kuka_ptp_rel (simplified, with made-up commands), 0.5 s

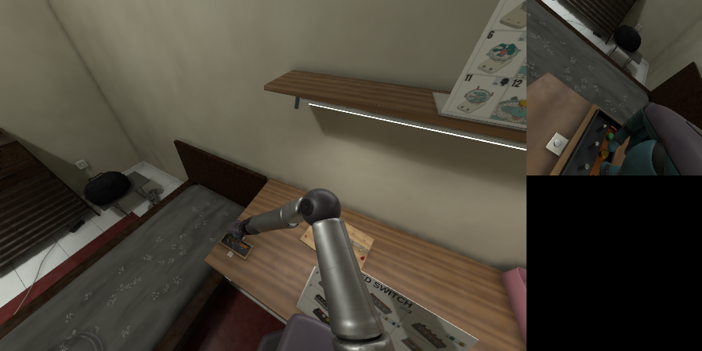R joints -40 72 27 82 27 2 -74, 305 543 45, 0 0 -100, -2 100 0, 6, tips 15 31 124, 15 62 126, 6 43 73, -10 40 66, -22 40 58. Torso joints 806. Base. Camera 12 200 896, 62 38 -69, 52 -85 0

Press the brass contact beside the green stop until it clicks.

PTP_REL {A1 0.92, A2 1.74, A3 0.86, A4 -0.29, A5 -1.02, A6 -0.91, A7 -0.64}
GRIP(6.1)
SET_little({little_x 0.9, little_y 0.2, little_z 0.9})
